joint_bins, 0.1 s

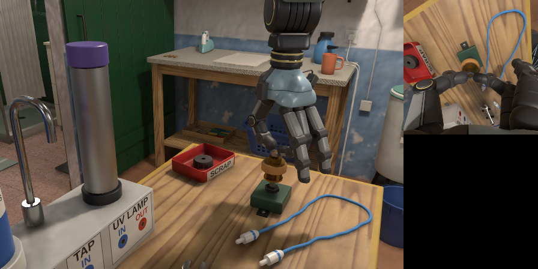R joints -19 34 -25 106 20 44 152, 699 -2 124, 0 0 -100, -98 -20 0, 9, tips 0 -18 158, 30 97 175, 0 15 161, -30 96 176. Torso joints 535. Camera 165 416 429, 84 -39 -38, -41 -91 2

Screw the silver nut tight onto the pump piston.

128 128 128 128 128 128 128 0 128 126 129 128 129 129 128 131 129 128 128 128 128
